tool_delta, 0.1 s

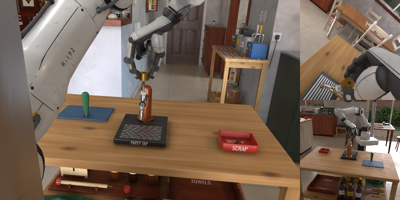R -12 207 838, 0 100 0, -100 0 7, 24, tips 22 44 176, 34 90 177, 9 90 177, -15 61 79, -31 59 72. Camera 443, 1 34 94, 100 -3 0

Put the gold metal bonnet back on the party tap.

R501499505500500500486t501524492i498488496m500487495r500500500l501500500
